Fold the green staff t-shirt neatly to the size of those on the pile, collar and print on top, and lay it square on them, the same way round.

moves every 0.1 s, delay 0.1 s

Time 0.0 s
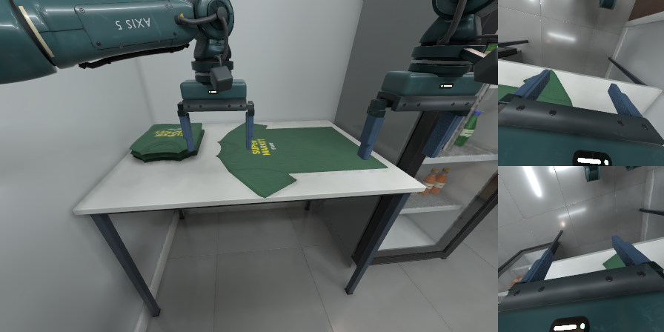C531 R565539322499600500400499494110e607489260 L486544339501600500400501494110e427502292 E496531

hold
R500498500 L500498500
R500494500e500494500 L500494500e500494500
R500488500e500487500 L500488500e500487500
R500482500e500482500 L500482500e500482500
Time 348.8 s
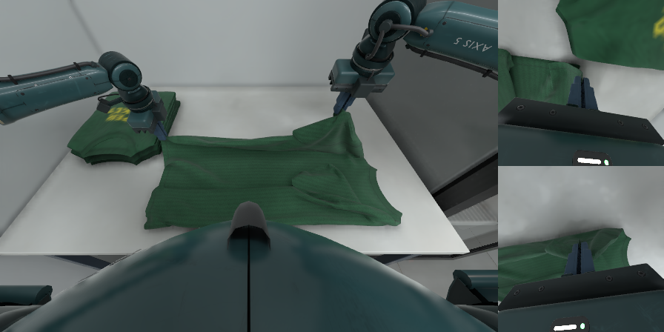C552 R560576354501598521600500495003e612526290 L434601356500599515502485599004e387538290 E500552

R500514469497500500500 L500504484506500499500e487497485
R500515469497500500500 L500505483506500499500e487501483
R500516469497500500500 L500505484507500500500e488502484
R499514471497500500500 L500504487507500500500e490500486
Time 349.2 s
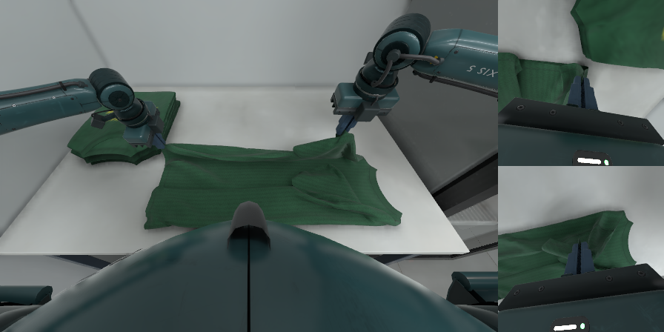C552 R560583340501598517600500495003e618529284 L434603349502597525501475597004e381539282 E500552

R500516473497500500500 L500506488506500500500e491505486
R500515476497500501500 L500505490505500499500e492505487
R500516476 L499506490506500500500e493503488
R500518476498500500500 L500507491506500500500e494502490
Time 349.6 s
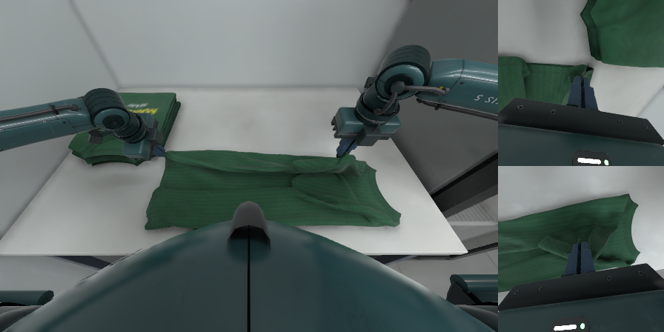C552 R560590329500599514600500495003e622531280 L434606344502594534501466594004e377541277 E500552

R500517476497500500500 L500506491506500500500
R500517477497500500500 L500506491505500500500
R500517478498500500500 L500507491505500499500
R499518477498500500500 L500508492506500499500
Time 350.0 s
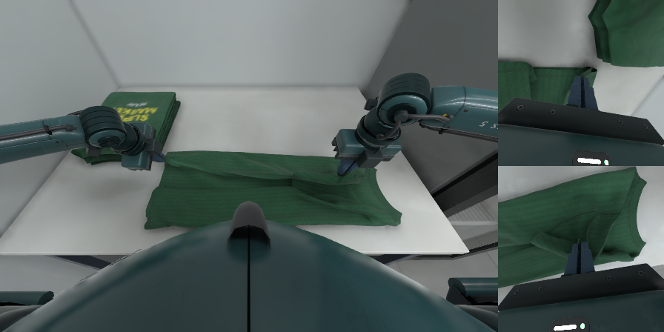C552 R560597319500599510600500495003e624534276 L434608340502591542501458591004e375541272 E500552

R500516480498500500500 L500507493506500500500
R500514483498500500500 L500505494504500500500
R500511488498500500500 L500504496503500500500
R500507491 L501503497502500500500
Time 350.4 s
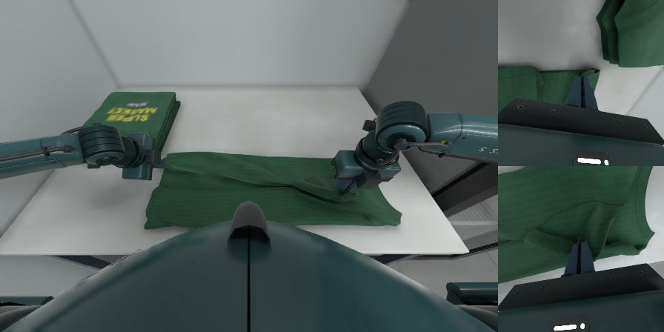C552 R560603311500600508600500495003e626537273 L434611337502587548501452587004e373543269 E500552

R500504495
L500500500
hold
hold
hold
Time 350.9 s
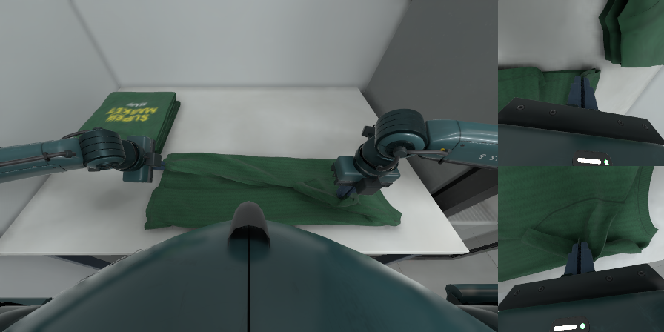C552 R560605309500600507600500495003e626538272 L434611337502587549501450587004e373543268 E500552

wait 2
R500493505501500500500 L500498502
R500486511502500500500 L500495504499500500500
R501478518503500500500 L500491507498500500500
R501472524504500499500e496487506 L500489509497500500500
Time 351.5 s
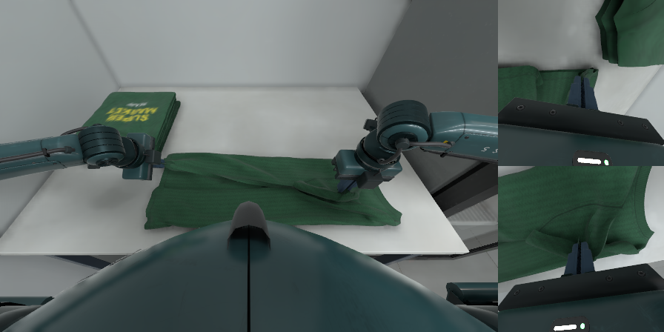C552 R560601312500600509600500495003e626537272 L434610338502587548501451587004e373543269 E500552

R500468528505500499500 L500488510497500500500
R500467530505500499500 L499488511496500500500
R501469530506500500500 L499489511496500500500
R501474529506500500500 L500491510496500500500
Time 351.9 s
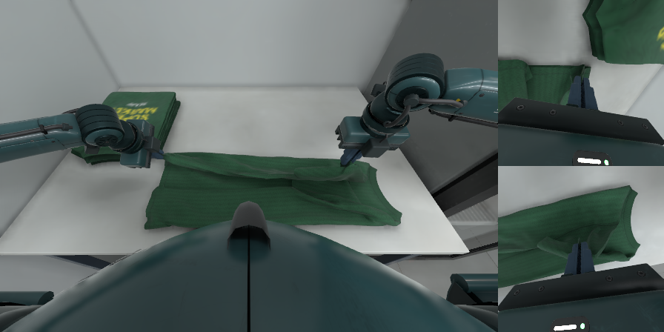C552 R560587324501599516600500495003e624532276 L434605342502590544501456590004e374541272 E500552

R501480528506500500500 L500493509496499500500
R500485528506500499500 L500495509496500501500
R500492527506500499500 L500497508
R500497527507500500500 L500499507499500500500
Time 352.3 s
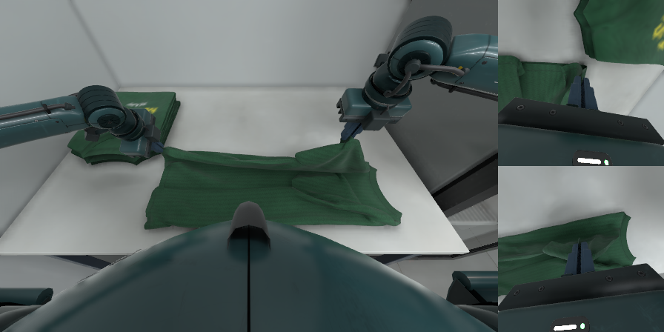C552 R560579336502597525600500495003e622529279 L434602346502592538502462592004e376539275 E500552

R501500527507500500500e495497506 L500501506
R500501526507500500500e494497507 L501502506
R500501525507500500500 L500502506
R500502522507500500500 L500503505
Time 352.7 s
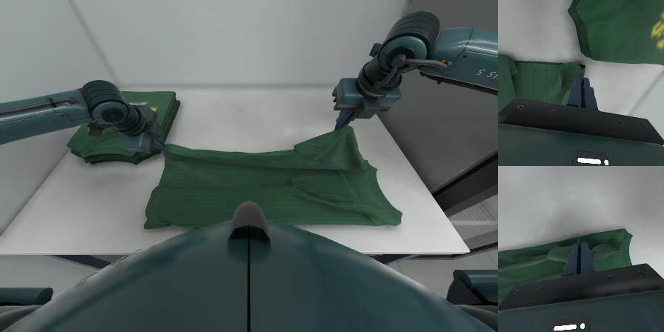C552 R560579348502594534600500495003e619528283 L434602349502593538501462593004e378539278 E500552

R500502515506500499500 L500504503
R500503509505500499500 L500504502
R500506502 L500504500502500500500
R501509495 L500504498503500500500
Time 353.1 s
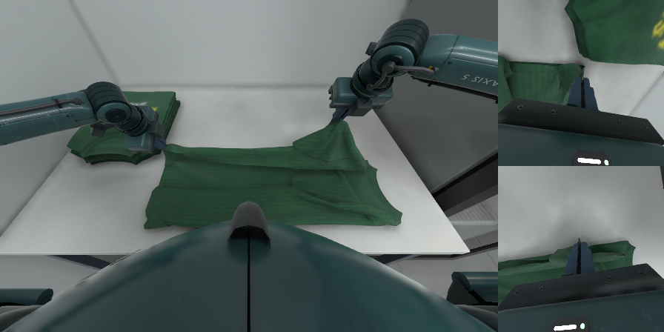C552 R560580354502591542600500495003e618529284 L434604350502592538501462592004e378540279 E500552

R500513490499500500500 L500505496503500500500
R500516486 L500506495504500500500
R500519481498500500500 L500507493504500499500
R500522476 L500507490503500499500
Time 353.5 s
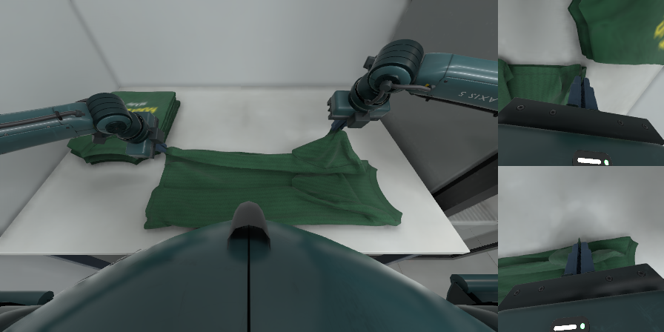C552 R560586349502591541600500495003e620531283 L434606348502590543501457590004e377541277 E500552

R499525470498500501500 L500508488503500500500
R500527467 L501508487504500500500
R500526466499500500500 L500508487503500500500
R500523468499500500500 L500507489503500500500e496498493
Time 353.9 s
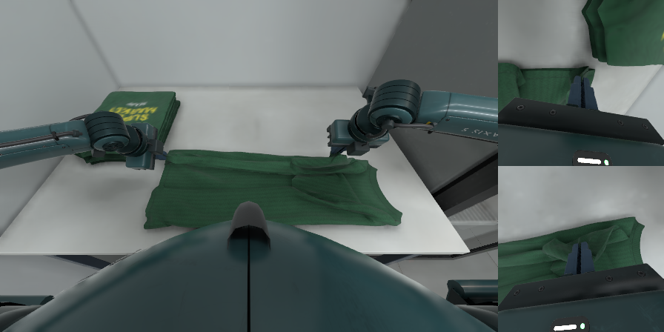C552 R560597336501592539600500495003e623535277 L434609343502588548501452588004e375543273 E500552

R500518474 L500506491e497498495
R500513481499500500500 L500504493501500500500
R500507489 L500502496
hold
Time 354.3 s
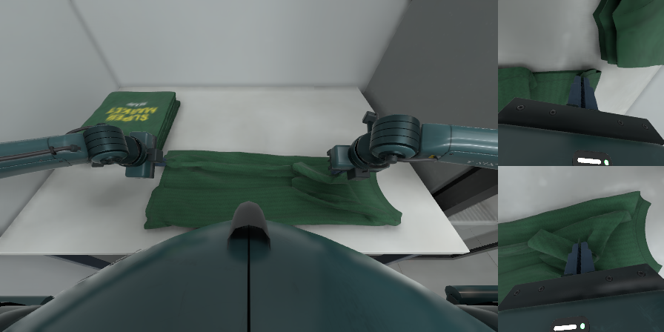C552 R560604326501593538600500495003e626539273 L434611340502587550501450587004e374543270 E500552

hold
hold
hold
hold
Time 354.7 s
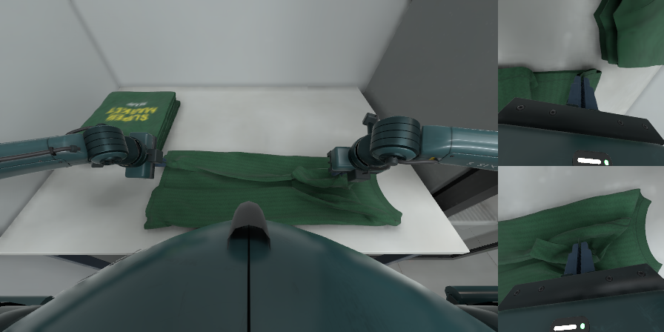C552 R560604326502593538600500495003e626539273 L434611340502587550501450587004e374543270 E500552

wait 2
R500492503 L500497501
R500482507 L500493503499500500500
R500471512e499487504 L500489505497500500500
R500464516501500500500e497484505 L500486508496500500500e502495505
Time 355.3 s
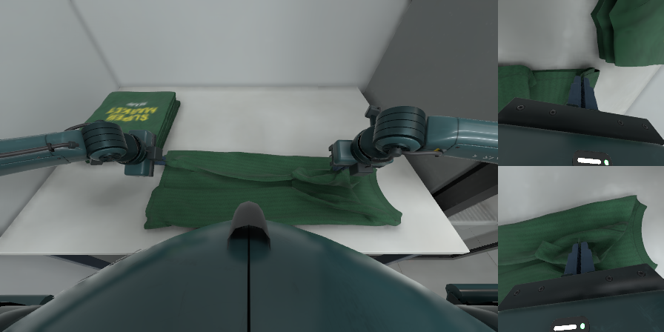C552 R560599328501593538600500495003e626538273 L434610340502587548501452587004e374542270 E500552

R500460520e497484506 L499484510495500500500e505496509
R500459524502500499500e493485510 L499484511494500501500e505492511
R500461526 L500484512494500500500e506491512
R500467527502500500500 L501487512494500500500e507493513
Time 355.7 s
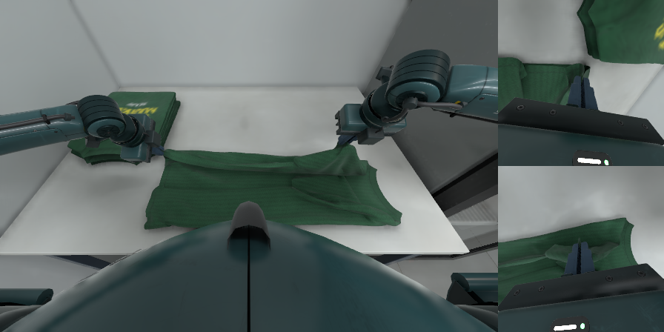C552 R560581337502592540600500495003e624531276 L434603345502591541501459591004e375540274 E500552

R501475528 L500490513494500500500e508496513
R501482529502500500500 L500492514494500501500
R500491531503500500500 L499497514494499501500
R500498533504500500500 L499500515494499501500
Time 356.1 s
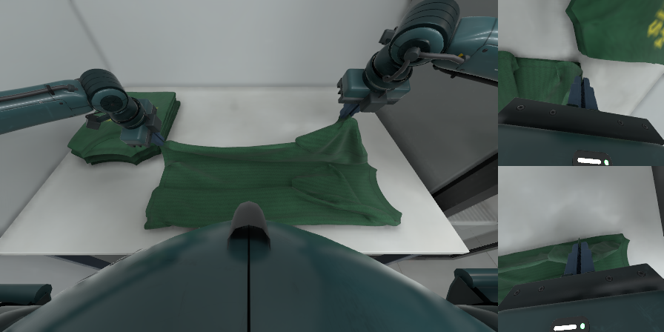C552 R561572349502591542600500495003e620527281 L434599350502595532501468595004e379537279 E500552

R500506538504500500500 L500502518494500500500
R500512542504500499500 L500503520494500500500
R500516543505500499500 L500505520494500500500
R500518541505500500500 L500505519494500501500
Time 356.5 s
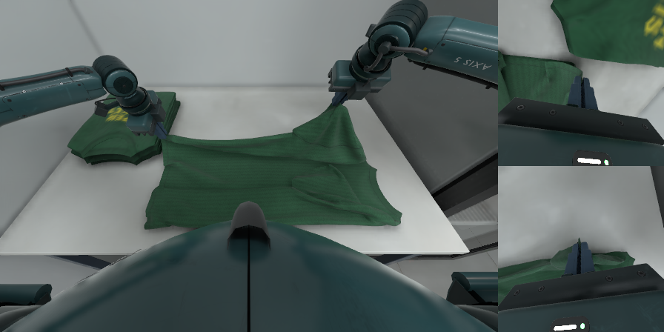C552 R560575366502589546600500495003e615528288 L434600358501597523501477597004e384537287 E500552

R501515533505500500500e488504512 L500504515494500501500
R501511524505500500500e492504508 L500503511495500500500
R500504510e497502503 L499501504
R500499497 L500500499
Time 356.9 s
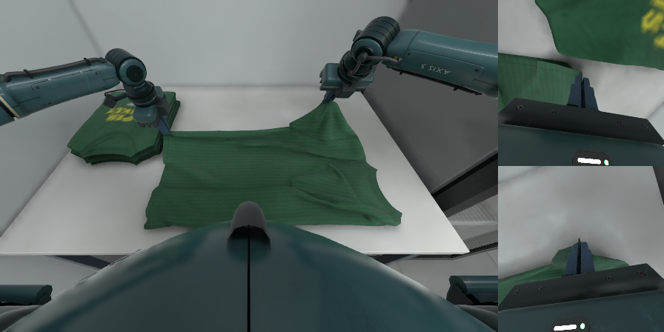C552 R561581378502586552600500495003e610531293 L434602364501599515501485599004e391538293 E500552

R500492488 L499499494502500500500
R500489481499500500500 L499498491
R499488477498500500500 L500498489502500500500
R499488474 L500498488502500500500
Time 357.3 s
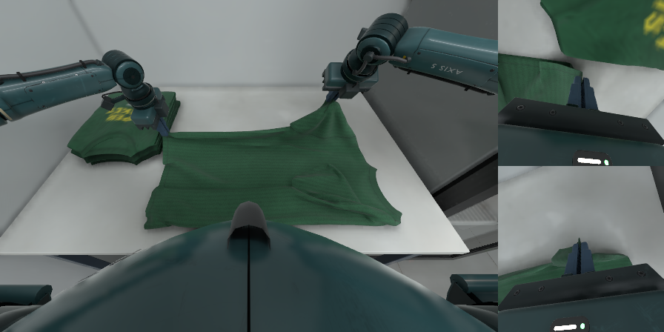C552 R561577373502586552600500495003e612530291 L434601361501598517501483598004e389538292 E500552

R499492473498500500500 L499499487503500500500
R500496472 L499499487503500500500
R500503470498500500500 L500501486504500500500
R500509467497500500500 L501503485506500499500
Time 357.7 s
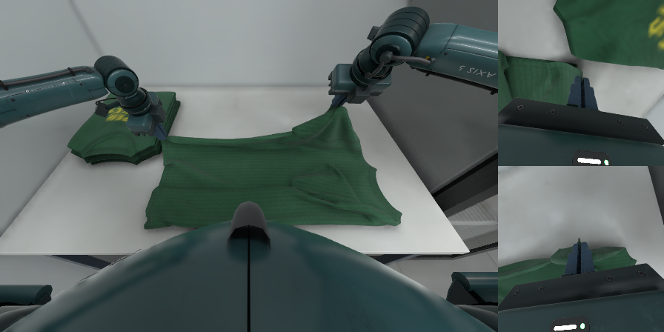C552 R560574361502586550600500495003e617529286 L434601356501597522501478597004e385538287 E500552

R500514465497500500500 L500505484507500499500
R500516464497500500500e511503485 L500507484506500500500
R501518467497500500500e508501487 L500507485506500500500
R500518471497500500500e507504489 L501507487506500500500e492499488
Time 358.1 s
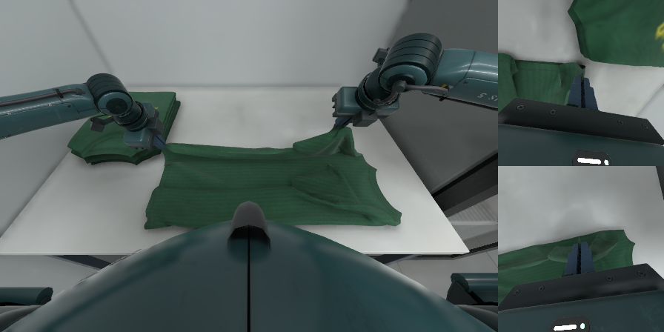C552 R560580346502588547600500495003e622531280 L434603349502595532501468595004e380539281 E500552

R500518475497500500500 L500507489505500500500e493501489
R500518477497500500500 L500506489505500500500e493501489
R500520477497500500500 L500508489505500499500e494503489
R500520478497500500500 L500508490505500499500
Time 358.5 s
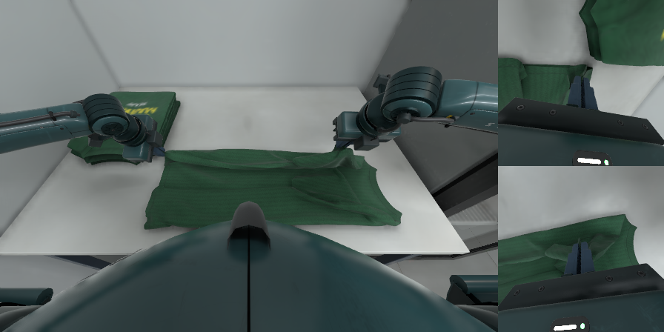C552 R560588335502590543600500495003e625532275 L434606344502592539501461592004e376539276 E500552

R500521480497500500500 L500508491505500500500
R500522482497500500500 L500508491505500500500
R500520486497500500500 L500508492505500500500
R500518489 L500507494504500500500
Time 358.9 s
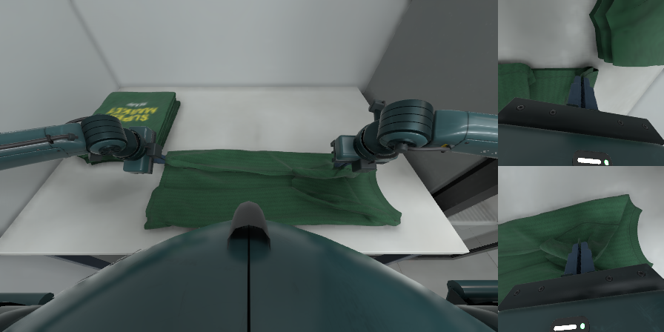C552 R560598327502592539600500495003e626536272 L434609340502589546501454589004e374541271 E500552

R500514492499500500500 L500506496503500500500
R500510495499500500500 L500504497
R500505498 L500502499501500500500
L500501500
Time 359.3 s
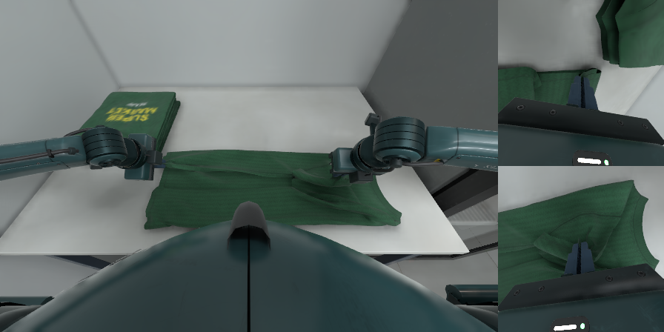C552 R560603324502593538600500495003e626538272 L434612338502587550501450587004e373543269 E500552

R500500500
hold
R500500499499500500500
R500501492497500500500 L500500499
R499501485494500500500 L500501499
